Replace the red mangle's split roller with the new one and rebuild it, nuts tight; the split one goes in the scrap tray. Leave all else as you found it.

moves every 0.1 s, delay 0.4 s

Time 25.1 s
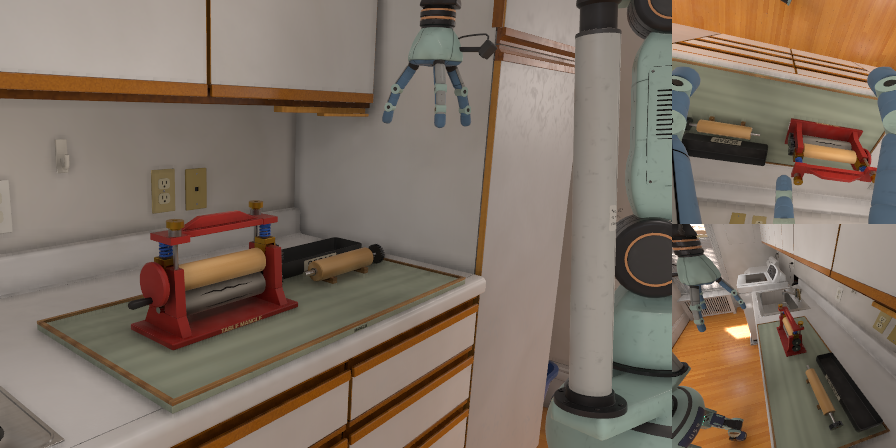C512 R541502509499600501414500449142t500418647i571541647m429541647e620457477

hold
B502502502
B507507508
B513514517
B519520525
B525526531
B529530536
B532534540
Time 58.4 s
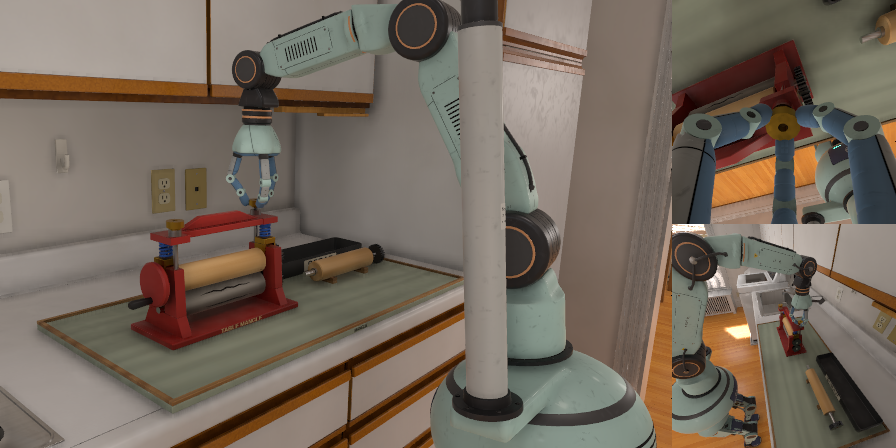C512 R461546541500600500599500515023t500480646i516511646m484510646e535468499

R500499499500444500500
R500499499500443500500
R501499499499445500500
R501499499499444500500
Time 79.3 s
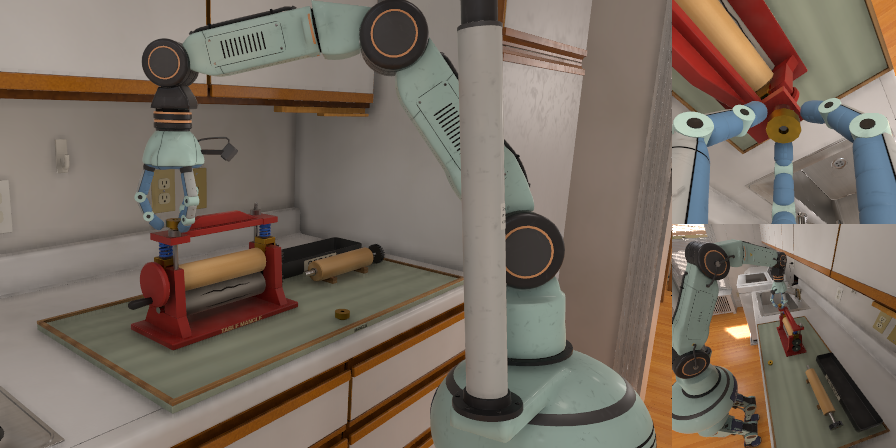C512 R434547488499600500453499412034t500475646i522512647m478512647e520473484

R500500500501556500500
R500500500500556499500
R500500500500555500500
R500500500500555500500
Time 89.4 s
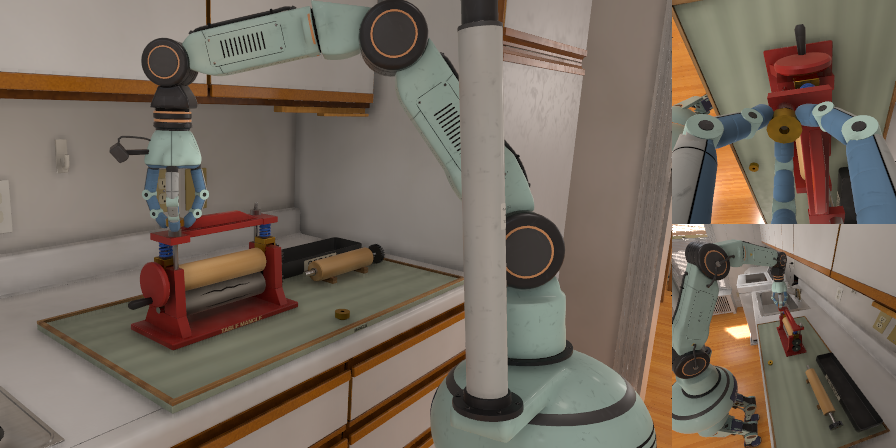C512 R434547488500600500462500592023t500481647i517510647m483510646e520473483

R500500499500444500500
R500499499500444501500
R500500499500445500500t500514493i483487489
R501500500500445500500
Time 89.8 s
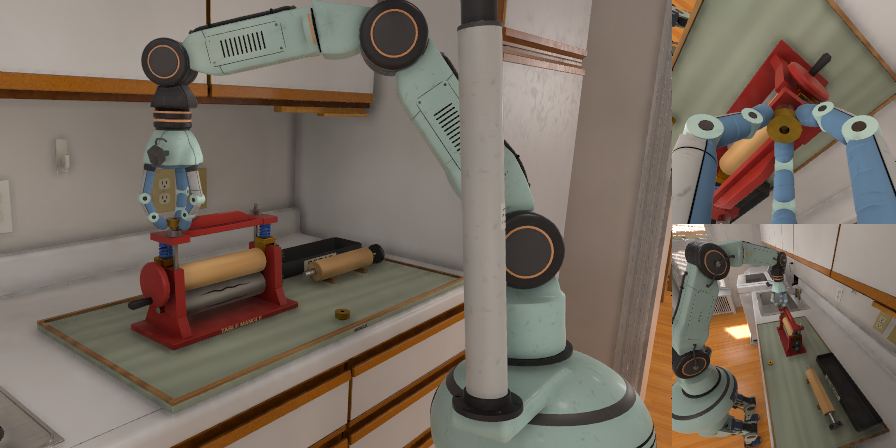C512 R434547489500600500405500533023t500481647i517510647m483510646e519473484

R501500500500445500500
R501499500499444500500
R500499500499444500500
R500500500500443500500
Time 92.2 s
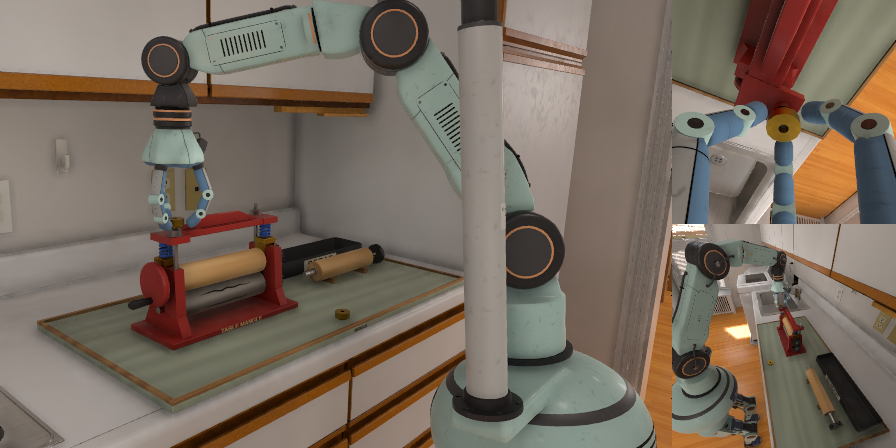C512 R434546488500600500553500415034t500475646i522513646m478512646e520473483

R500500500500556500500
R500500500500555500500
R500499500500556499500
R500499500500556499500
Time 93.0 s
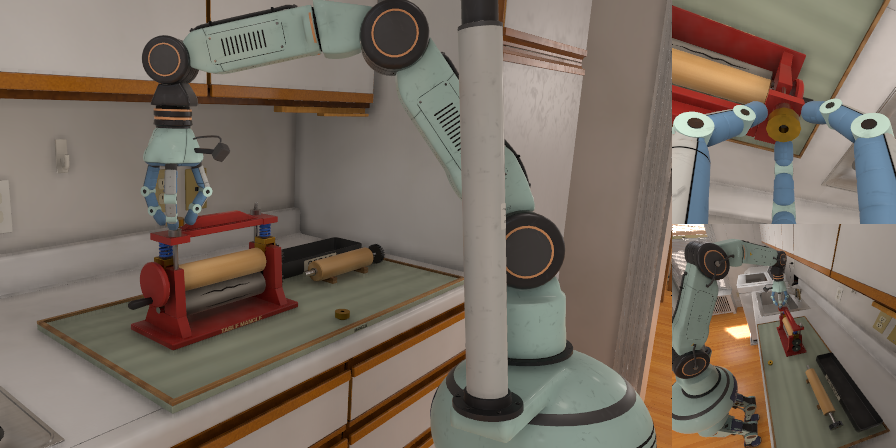C512 R434546488500600500410500456034t500475646i522513646m478512646e520473483

R500500500500556499500
R500500500501555500500
R500500500501555500500
R500500500500555500500
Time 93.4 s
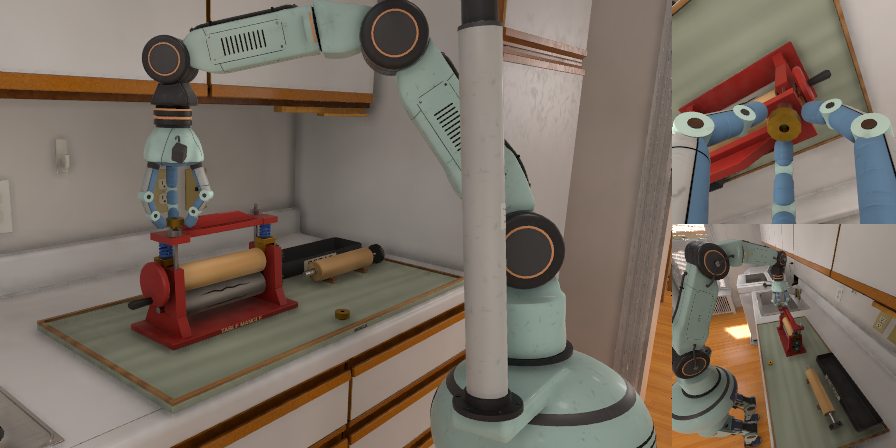C512 R434546488500600500407500537034t500475646i522513646m478512646e520473483

R500500500500555500500
R500500500500556500500
R500500500500556500500
R500500500500555500500
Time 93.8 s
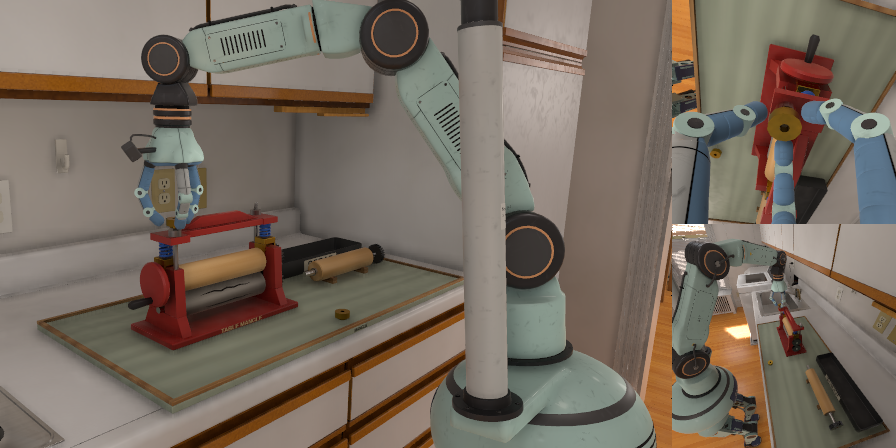C512 R434546488500600500465500594034t500475646i522513646m478512646e520473483

R500500500500556500500
R500500500500555499500t500504500i497497500m504498500
R500500500500556499500
R500500500501544500500i497498500m504498500
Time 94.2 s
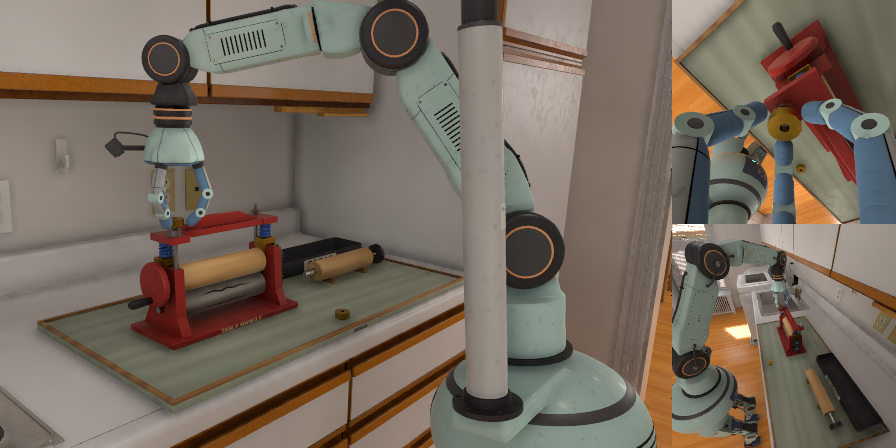C512 R434546488500600500546500589034t500475646i522513646m478512646e520473483

R500500500501521500500t500504500i496498500m504498500
Rt500499500i496498500m504498500
Ri500501500m502499500
Rt500505498i494497497m506496497
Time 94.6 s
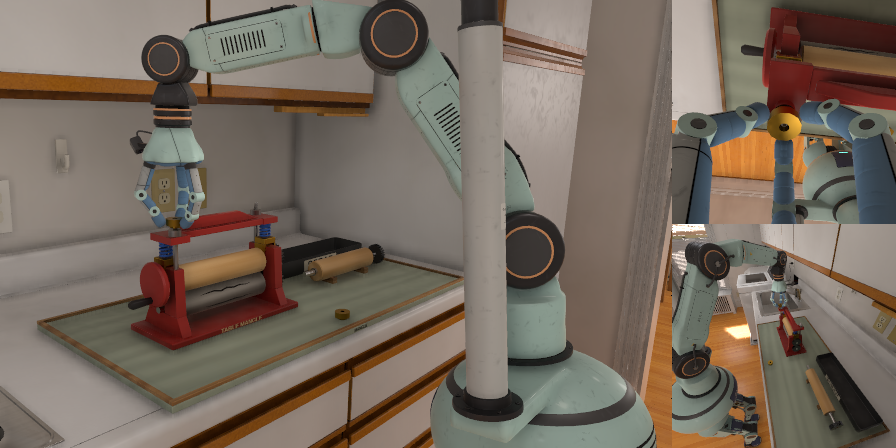C512 R434546488500600500596500528028t500478646i520511646m481511646e520473483

R500500500500487500500t500511496i487493493m513492493
R500500500500465500500
R500499500499450500500m513494493
R500499500499445500500t500509496i488492494m514494493
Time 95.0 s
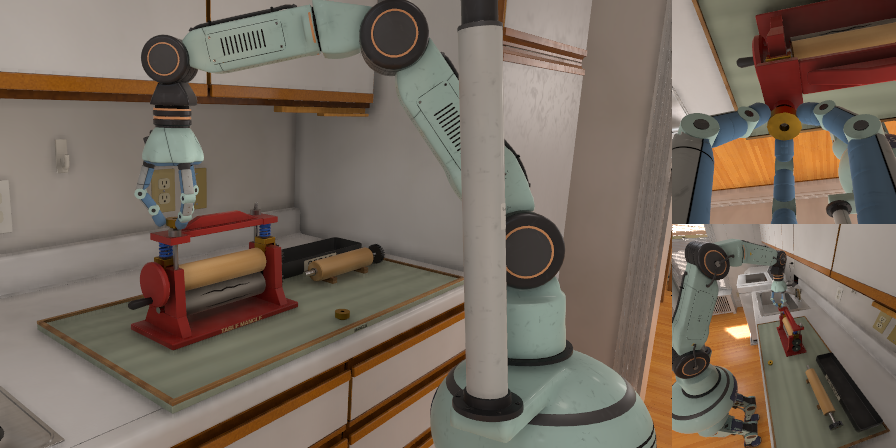C512 R434546488500600500599500517027t500477646i519511647m482510647e520473483

R500499500500444501500t500511495i487491493m516493492
R500499500500444501500t500512495i485490492m518493491
R500499500500445500500t500513494i484489491m519492490
R500499500500444500500
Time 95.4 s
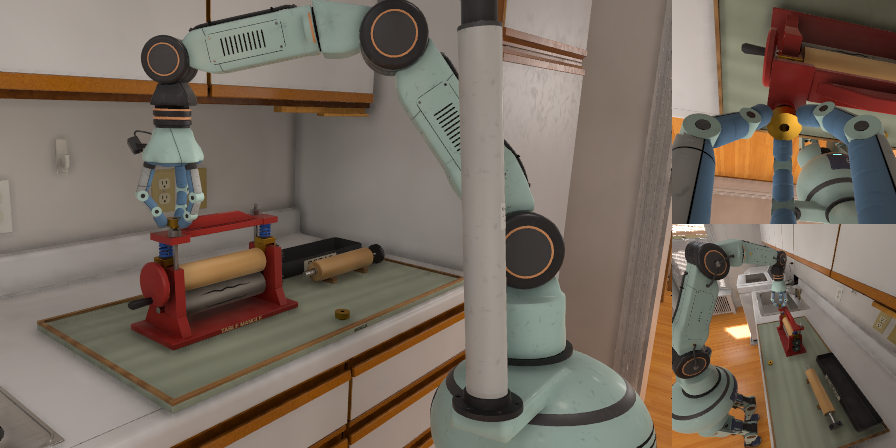C512 R434546488500600500575500566023t500480646i517511646m483509646e519473483

R500499500500444500500
R500499500499444500500
R500499500499444500500
R500499500500444500500
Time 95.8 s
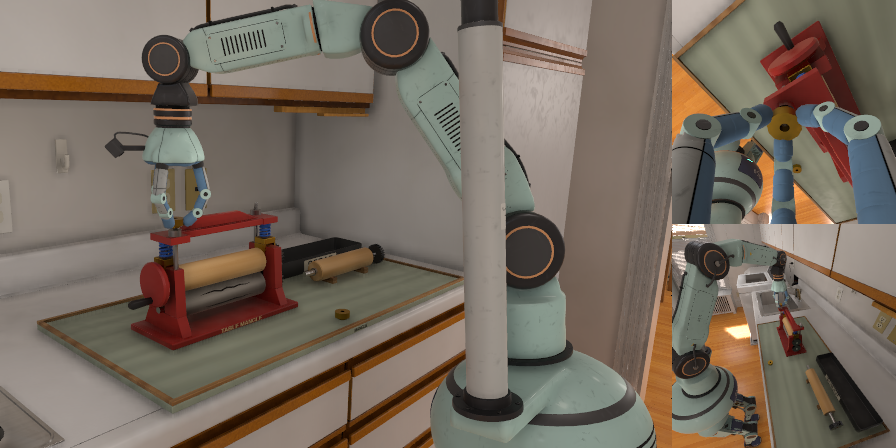C512 R434546488500600500502500600023t500481646i517511646m483509646e520473483

R500499499500444500500m519493490
R500499499499444500500
R500499500499444500500
R500499499500444501500
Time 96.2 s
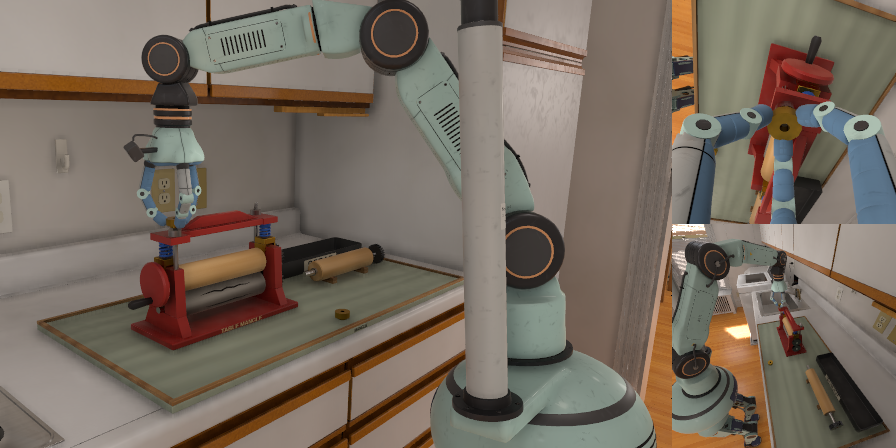C512 R434546489500600500427500569023t500481646i517510646m483509646e520473483

R500499499500444501500
R500499499500445500500
R500499499500444500500
R501499499500445500500
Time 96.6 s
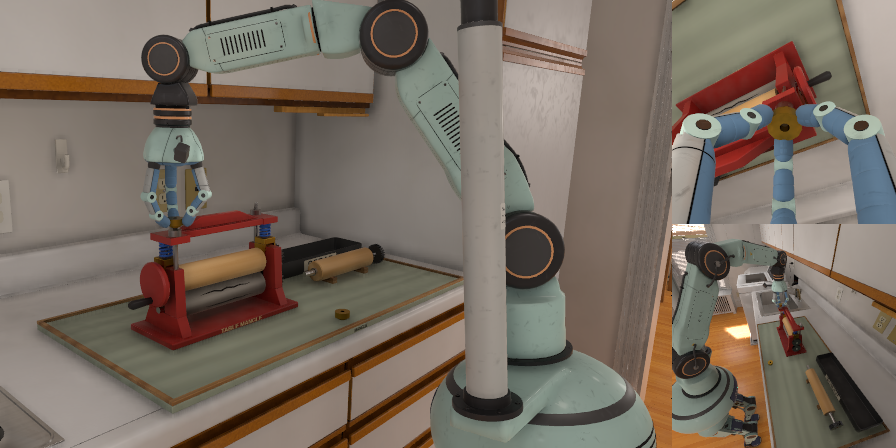C512 R434546489500600500400500491023t500481646i517510646m483509646e520473483

R501499499500445500500m519494490
R501499499500444500500
R501499499500445500500
R501499499500444500500
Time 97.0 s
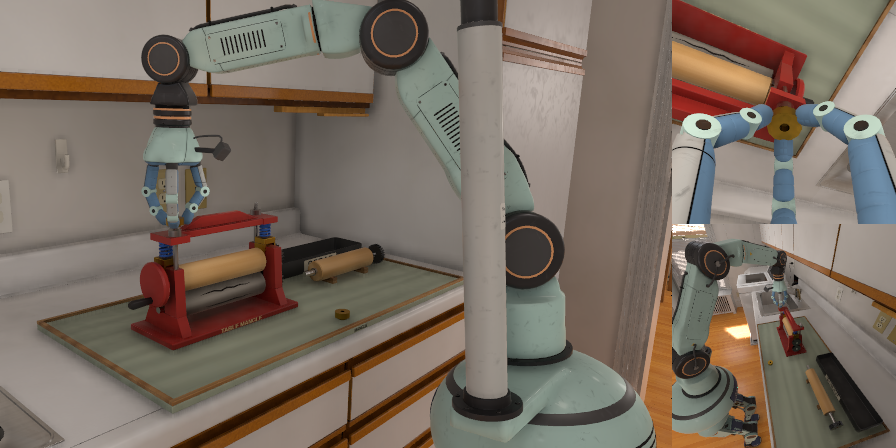C512 R434546489500600500440500420023t500481646i517510646m483509646e520473483

R501499500499444500500
R501499500499444500500
R501499500500444500500
R501499500500443500500
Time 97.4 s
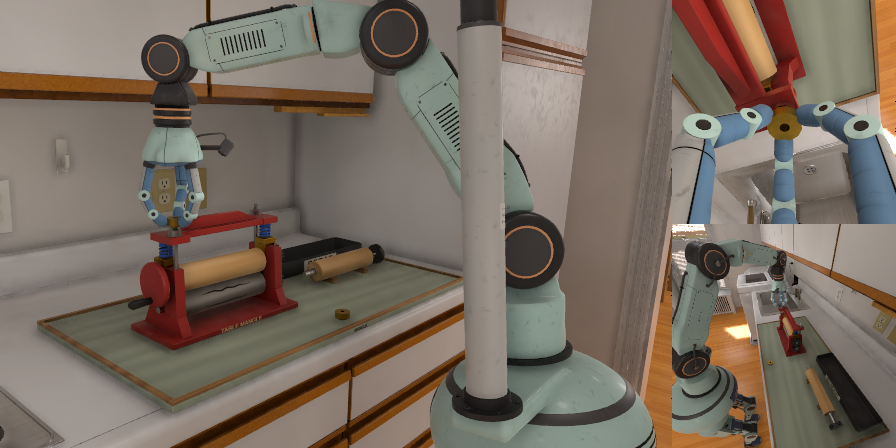C512 R433546488500600500518500402023t500481646i517510646m484509646e520473483

R501498500500457500500
R501497500500480500500
hold
Ri483491491m517494491
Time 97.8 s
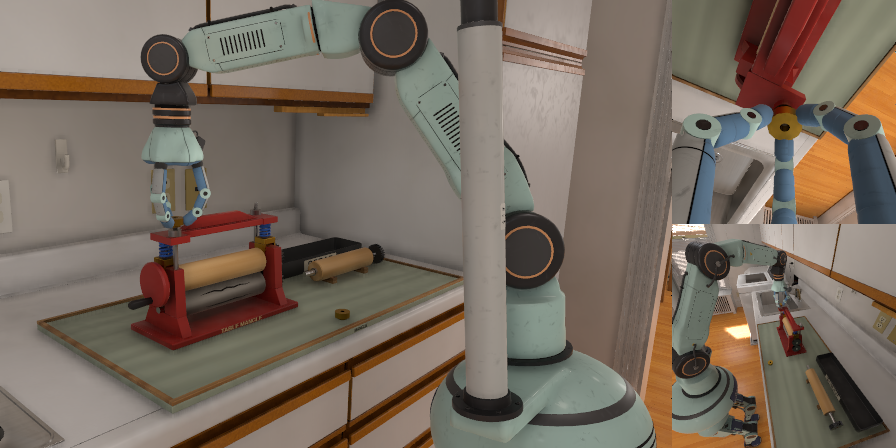C512 R433546488500600500579500439023t500481646i517510646m484509646e519473483

R500499501500500500500
hold
hold
R501493500
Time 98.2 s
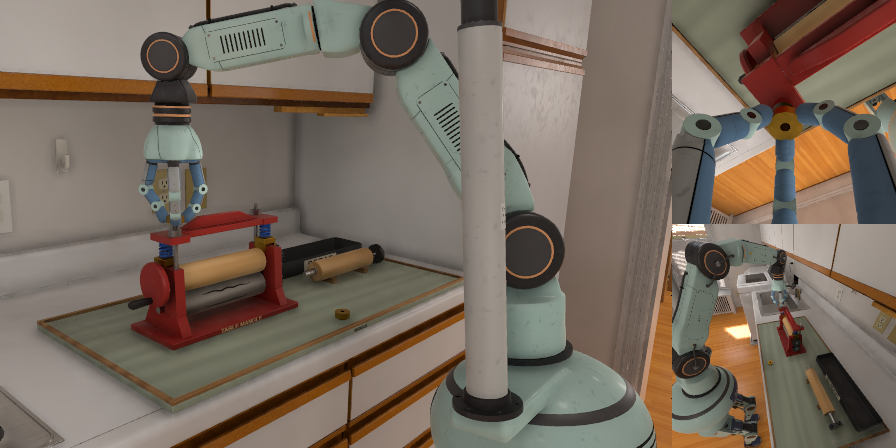C512 R434545488500600500597500474023t500481646i518510646m485510646e520473483

R501487500
R504485497500503500500
R507488492500506500500
R511497486500511500500i482492491m516492492
R514506482500516500500
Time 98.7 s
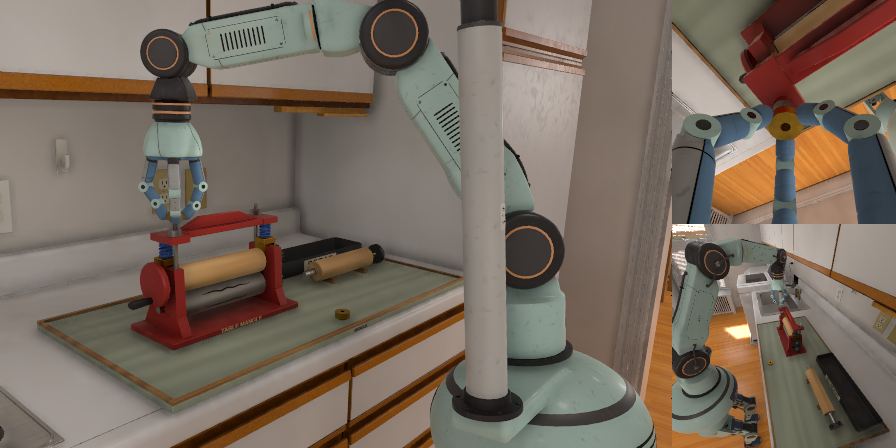C512 R434542488500600500597500474023t500481646i518510646m485511646e520473483

R515513481500518500500
R514515481500518500500i481491490
R513518482500518500500
R511520483500518500500
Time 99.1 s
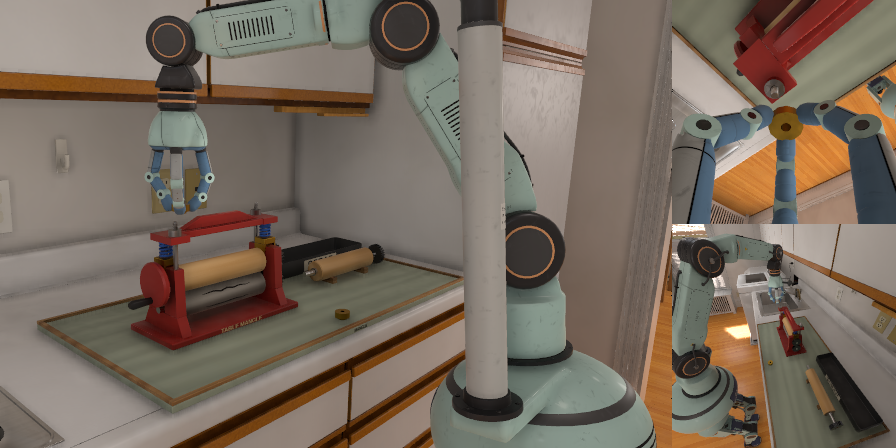C512 R438541483500600500591500459023t500481645i518511646m485511646e524470482

R508522484500518499500
R506524485500519499500
R505526486500519500500
R504526487500518500500
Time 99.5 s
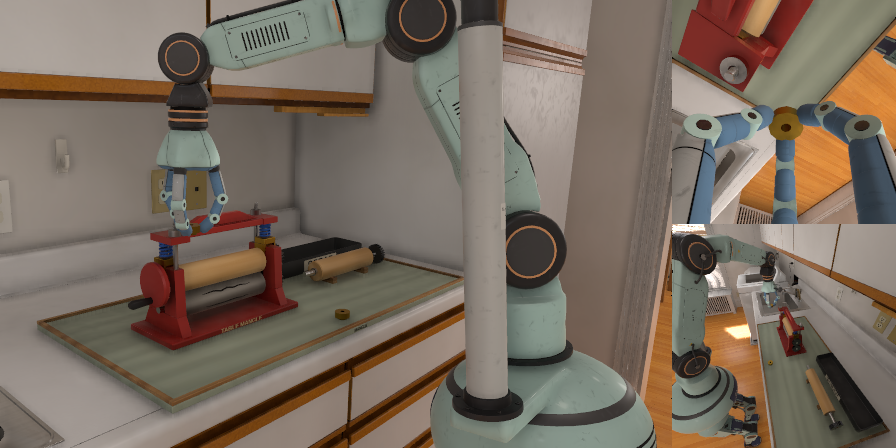C512 R444548475499600500577501436023t500481645i518511646m484510646e528467480

R503526487500518500500
R503526487500518500500
R503527487500518500500
R503526487499518500500
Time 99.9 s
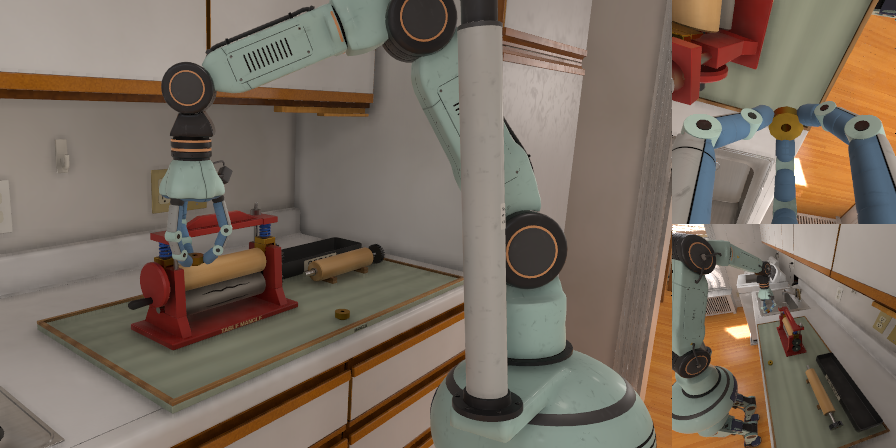C512 R446560469500600500556500417023t500481645i518511646m484510646e527468478

R503526487499518500500
R503527487500518500500
R503526487500518500500
R503527487500518500500t500511495i481491490m518493491
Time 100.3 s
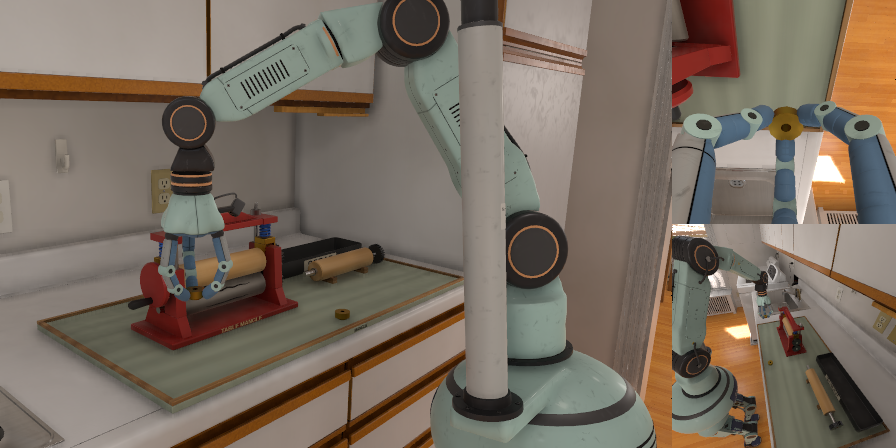C512 R447571463500600500531500405023t500481645i518511646m484510646e523470476

R502527489500516501500
R502527492500513500500
R502524495500508500500
R501519497
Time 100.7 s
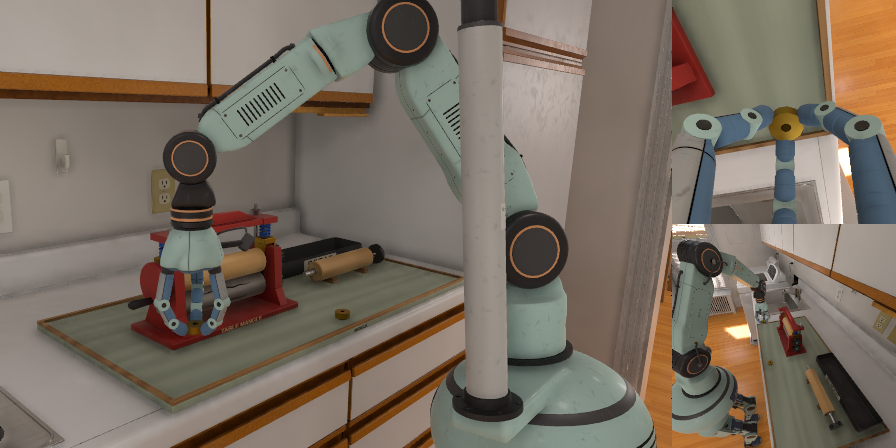C512 R448582458500600500508500400023t500481645i518511646m484510646e520472474

R501513499
R500510500t500509496i485493493m513495494
Rt500503499i495498498m505498498
Rt500499500i501500500m499500500
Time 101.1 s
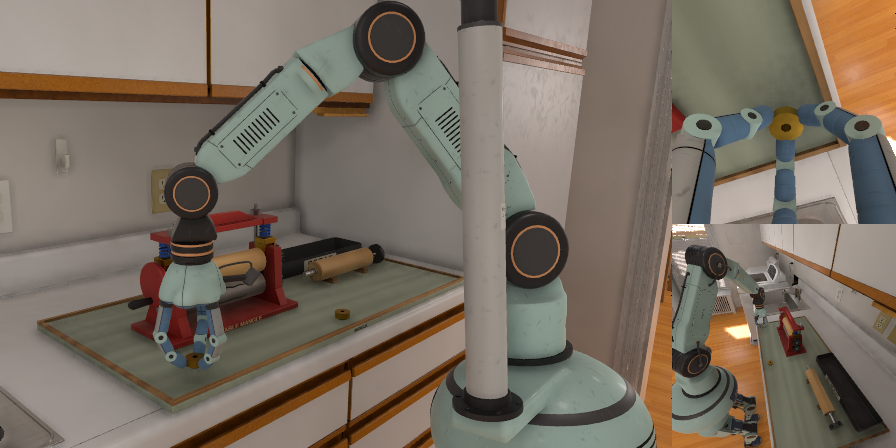C512 R449593455500600500491500400023t500481645i518511646m484511646e514477471

R500500500t500497500i503501500m498501500
Rt500495500i504502500m496502500
Rt500492500i506503500m492504500
Ri504502500m493503500
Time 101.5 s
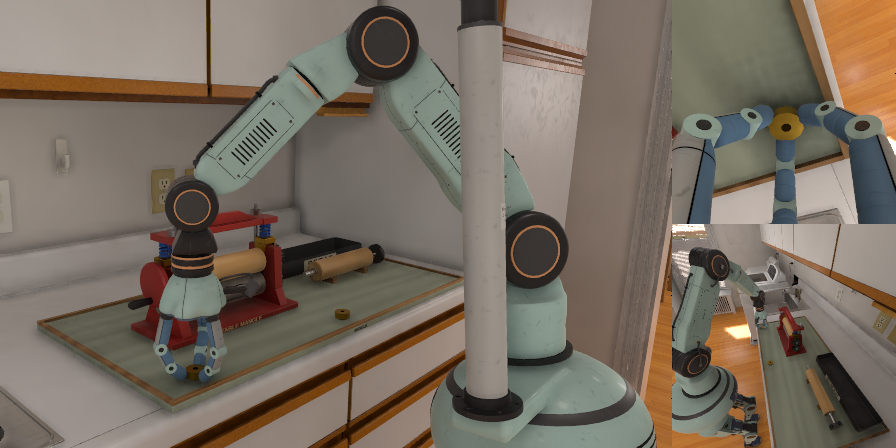C512 R449596455500600500492500400025t500480646i519512646m483511646e513478471

Rt500496501m496502500
R500498500
R500493500
R500488500
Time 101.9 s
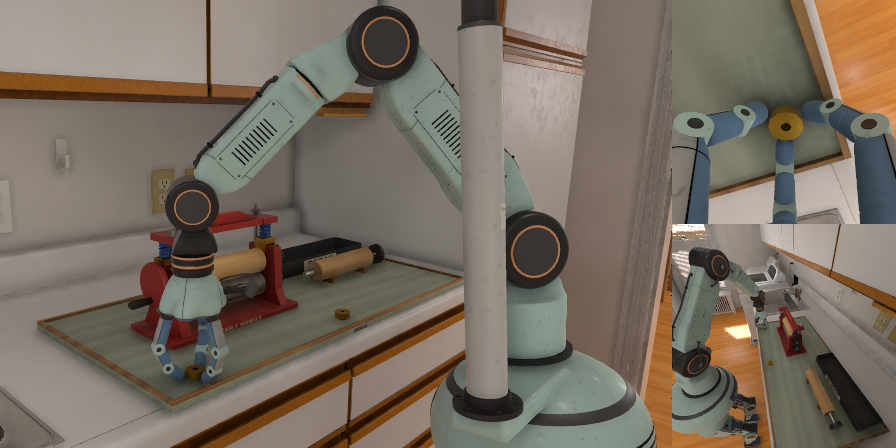C512 R449596455500600500492500400039t500473646i524514647m477514646e513478471

R500486500
R500487500
R500492500
hold
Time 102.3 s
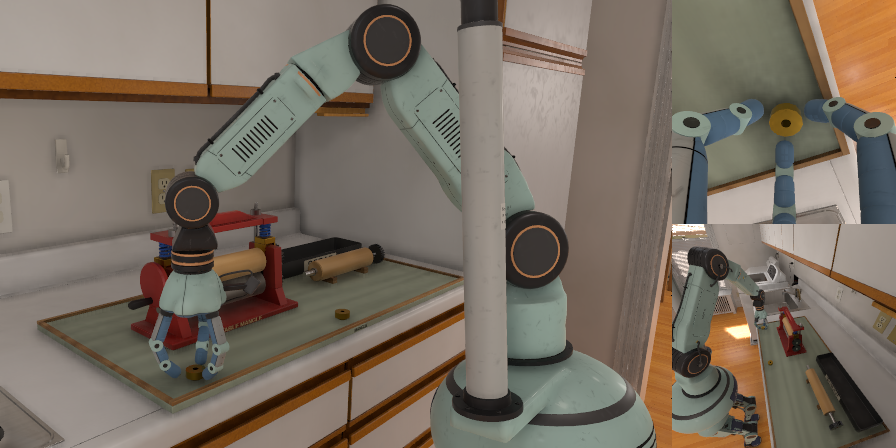C512 R449593455500600500492500400041t500472647i524514646m476515646e514477471

hold
R500500500
Ri501500500m499500500
Rt500492502i507504502m493503502
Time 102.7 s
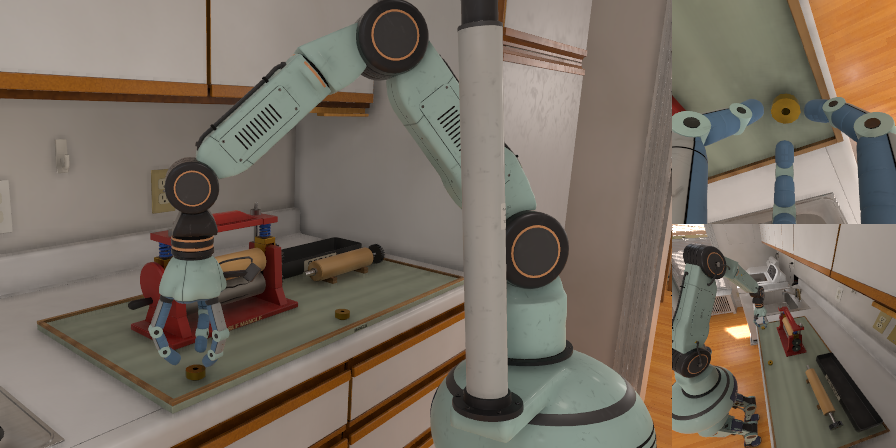C512 R449590455500600500492500400041t500472647i524514646m476515646e516475471

Rt500475505i522512505m478512505
Rt500460503i536521503m464521503
Rt500460499i539522498m461522498
Rt500469495i527516495m473516495
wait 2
Rm498501499
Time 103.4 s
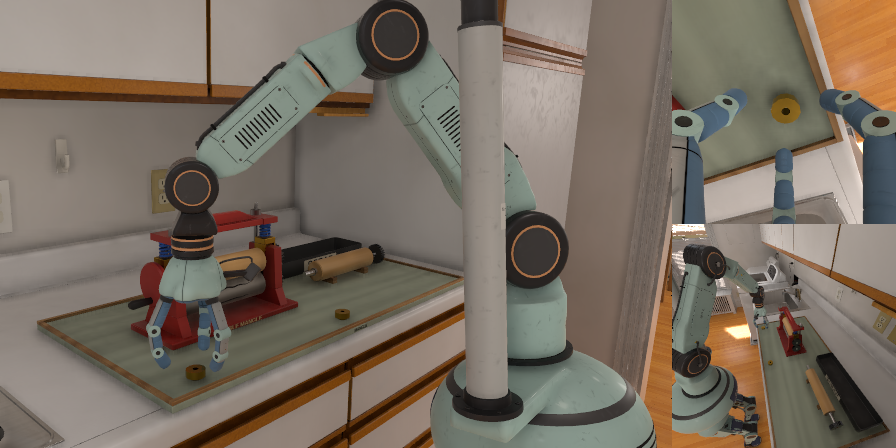C512 R449590455500600500492500400102t500440652i551529652m449529652e516475471

Rt500506500i496497500m504497500
R499498501500501500500t500513500i490494500m510494500
R498495502500503500500i490494500m510494500
R498492503500505500500t500509499i491495499m509495499
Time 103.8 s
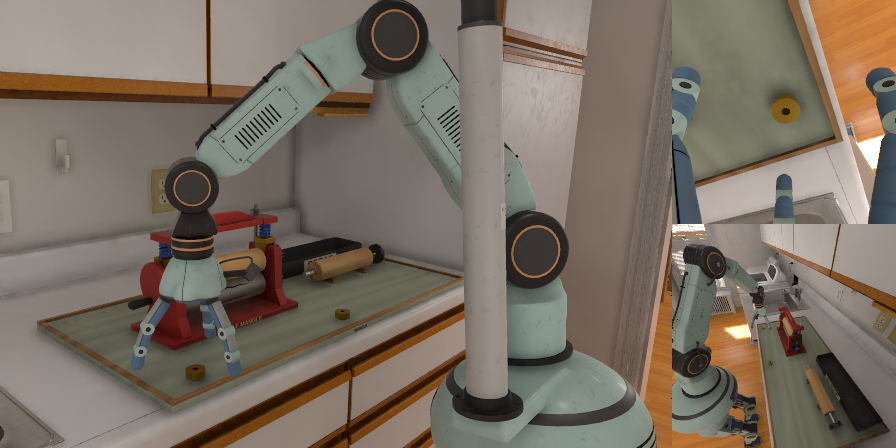C512 R449590455500600500492500400142t500418647i570541647m430541647e516475471

R497490504500506500500t500506499i491495499m509495499
R496487505500508500500t500505500i491495500m509495500
R495485506500509500500t500506500i490494500m510494500
R495484506500509500500t500507500i489494500m511494500
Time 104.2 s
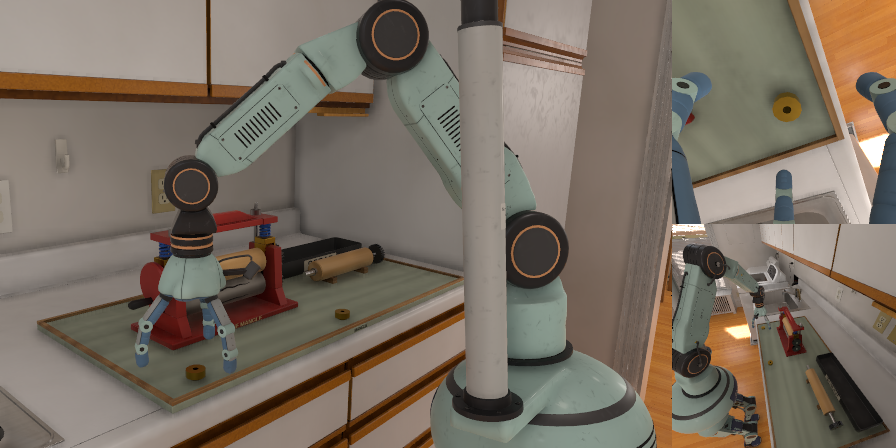C512 R448588455500600500489500401124t500430647i560535647m440535647e517475472

R494484506500509500500t500508500i490494500m510494500
R495485506500509500500t500508500i490494499m510494499
R495485506500510500500t500508500i490494494m510494494
R495484506500510500500t500508500i490494491m510494491
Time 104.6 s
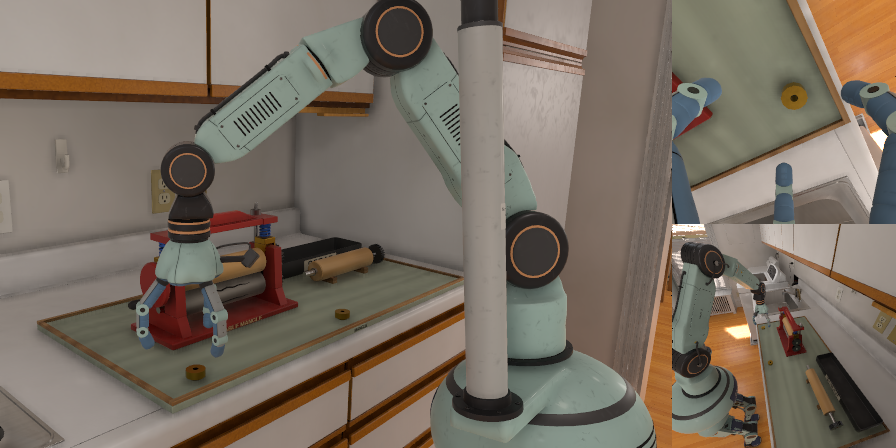C512 R446582457500600500477500403102t500437647i549528647m451528647e518473473

R495485506500509500500t500509500i488493488m512493488
R495484507500509500500t500511495i489494491m510494491
R495485507501509500500t500512492i490495495m510494495
R494485506501509500500t500512489i498499498m502499498
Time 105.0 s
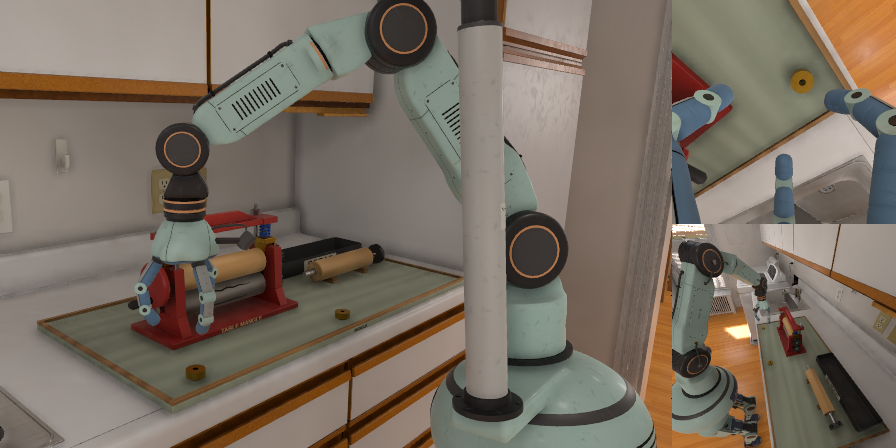C512 R444576460500600499463499407075t500447647i536521643m464521643e520472474

R495485506500509499500t500513490i497498499m504498499
R495485507500510500500t500510494
R495486508500510500500t500507497
R496487509500509500500t500502501m501500500
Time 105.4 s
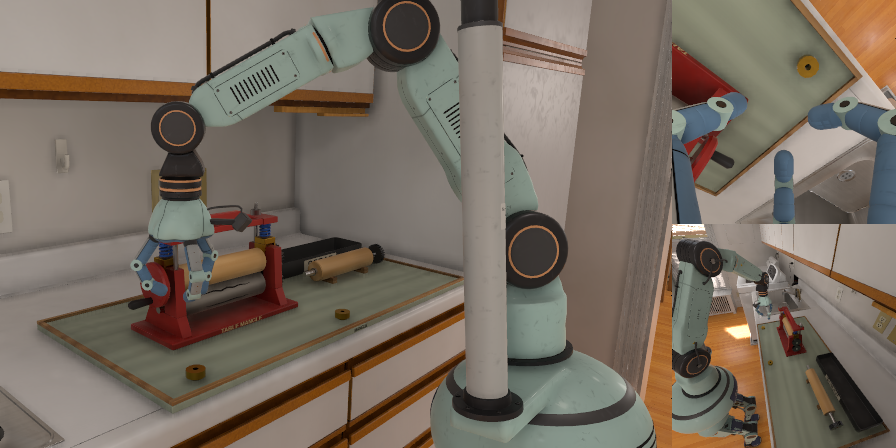C512 R442569463499600500452500412049t500459642i525514633m475514633e521472475

R495487509500509500500t500496502i496498498m504498498
R496487509500509500500t500495501i499500500m500500501
R496487510500509500500t500503499m500500501
R496488511500510500500t500506498
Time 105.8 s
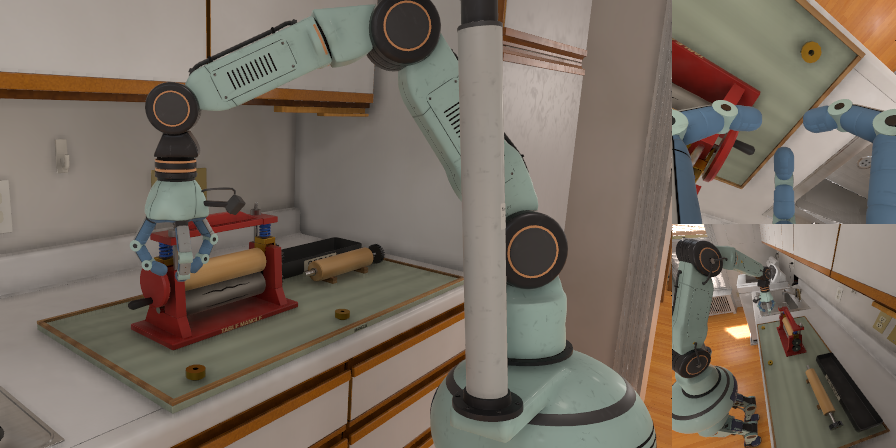C512 R440562466500600500438500421035t500473633i522513632m479512632e521471477

R495489511500510500500m499500500
R496489511500509500500
R496489512500509500500
R496490513500509500500
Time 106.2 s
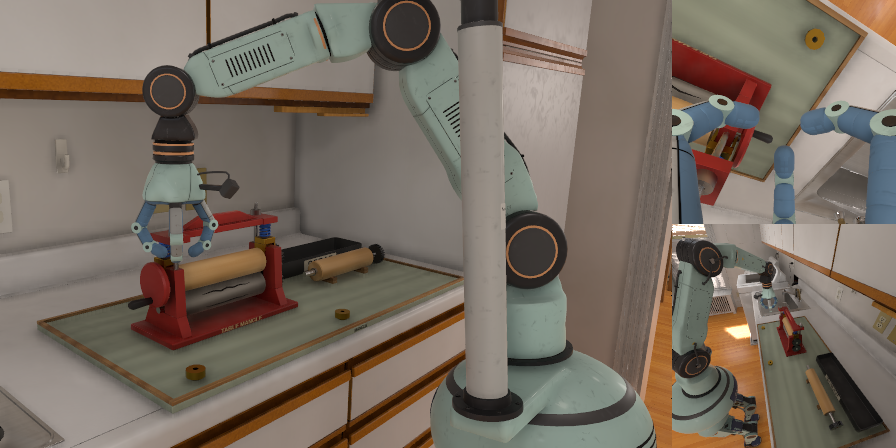C512 R438557471500600500428500431035t500472634i520512632m479512633e522471478

R496490514500509500500
R497490514501509500500
R497491515501510500500
R497492515500510500500
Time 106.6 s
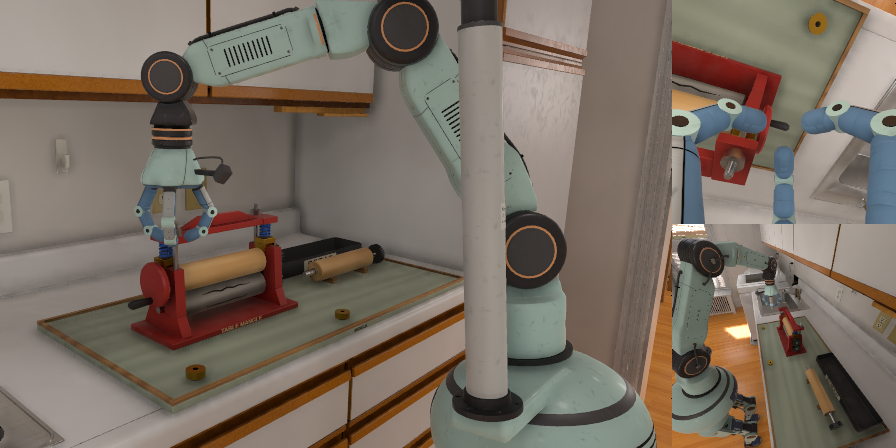C512 R437552475500600500420499440033t500476633i521512632m479512633e522471479

R496491514500509500500
R497492513500508500500
R497494511500507500500
R498495508500505500500
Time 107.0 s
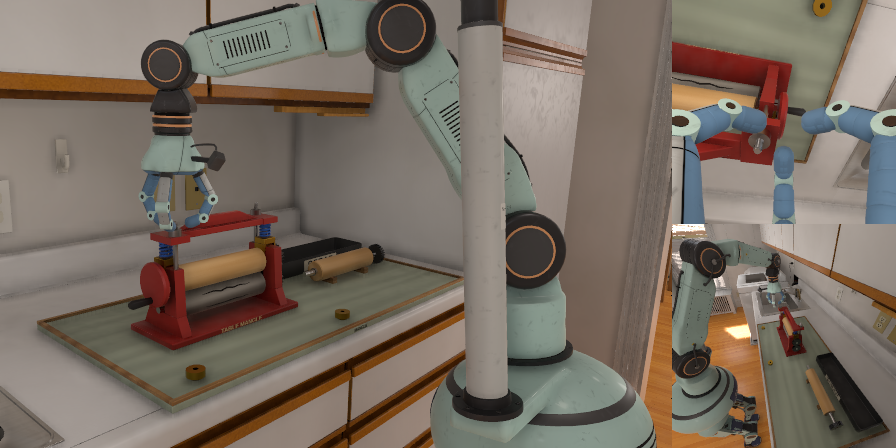C512 R435548482500600500411500454033t500476633i521512632m479512633e521472482

R499496506500504500500
hold
hold
hold
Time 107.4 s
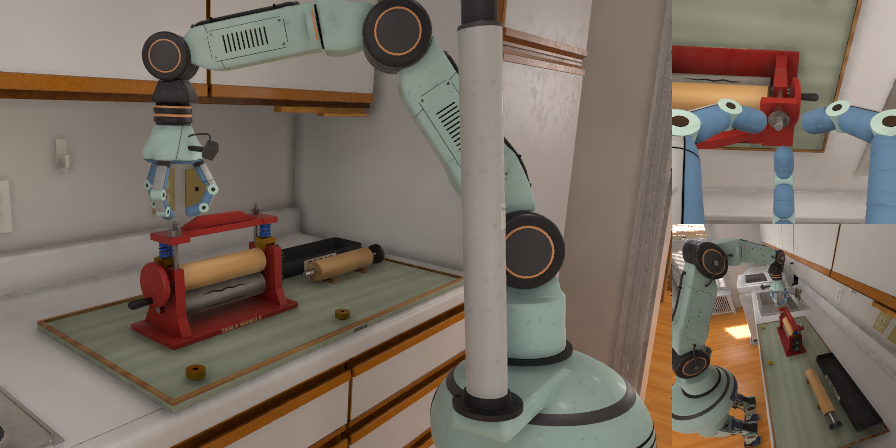C512 R434545487500600500407499464033t500476633i521512632m479512633e520472483

R499507500
R499515501
R500519501
R500520500t500504500i496497500m504498500
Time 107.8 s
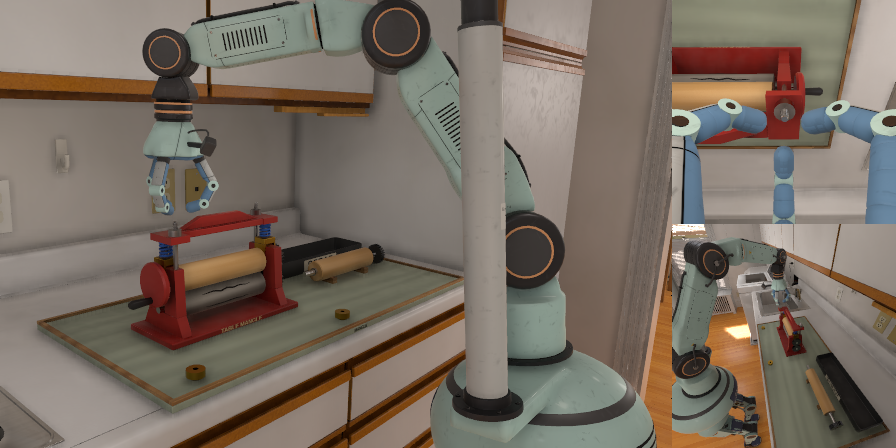C512 R434544488500600500406499467033t500476633i521512632m479512633e520473483

R500517500
R500511500t500504500m504498500
R500505500t500504500i496498500m504497500
Ri496498500m504497500
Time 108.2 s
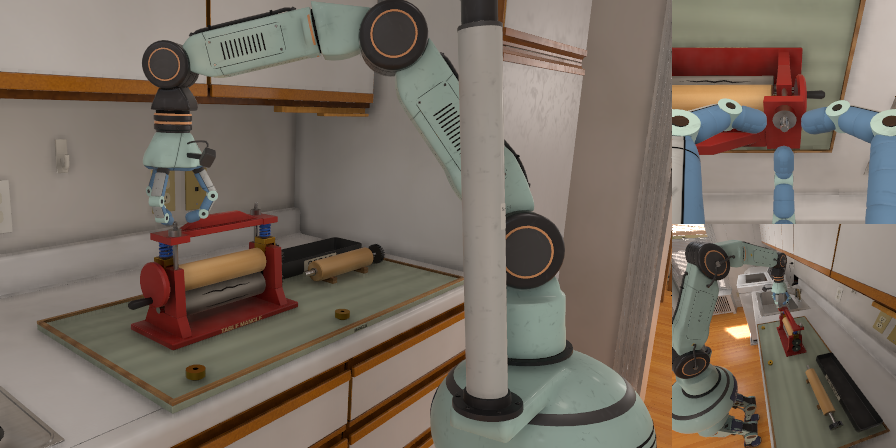C512 R434550489500600500406500467033t500476633i521512632m479512633e519473484

Rt500503500i496498500m504498500
Rt500504500i500500501m502499500
Rt500499500i499500500m501500500
Rt500501498i496498497m503498498
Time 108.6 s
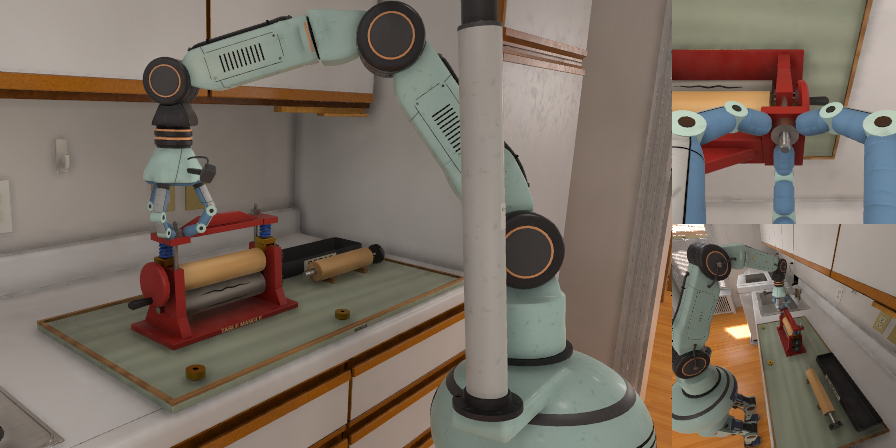C512 R434554489499600500406499467023t500480633i517510632m483510632e519474484

Rt500503497i493496495m506496496
R500495500t500505497i492495495m507496495
R500488500i493496496
R500484500
R501483500
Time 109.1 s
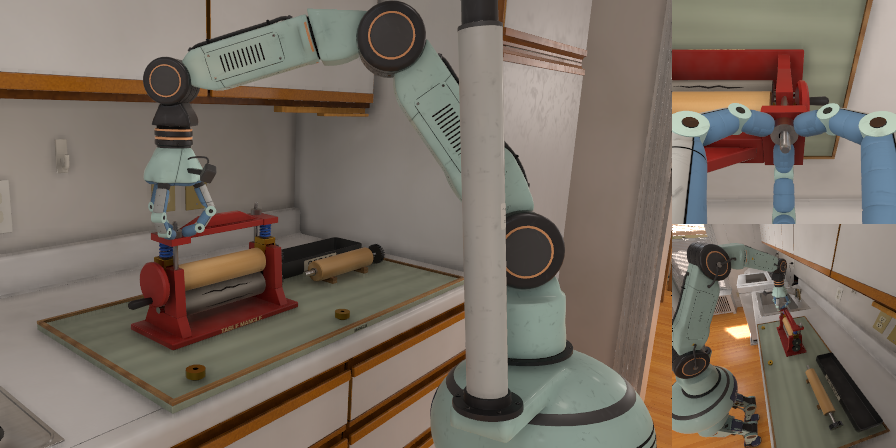C512 R434554489499600500406499467018t500483632i515509632m485508632e519474484

R507482499
R515484498
R528498495
R539514493
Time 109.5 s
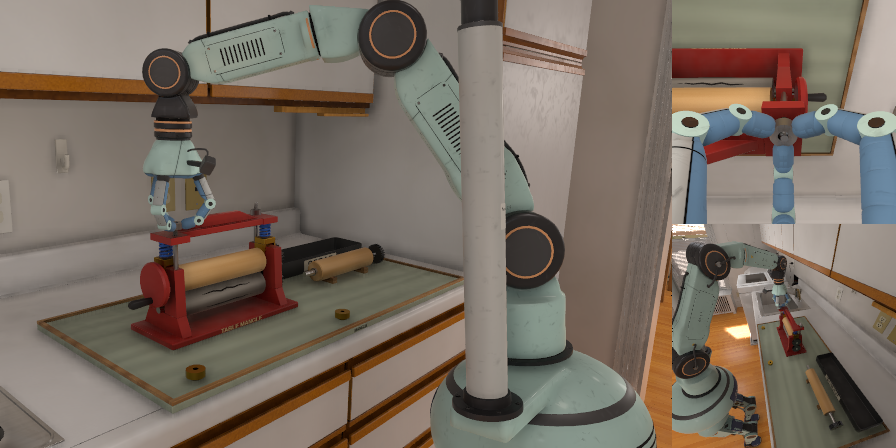C512 R434549489500600500406499467016t500483632i514508632m486508632e520473484

R542526492
R538532491500500499500
R529539490
R523544490
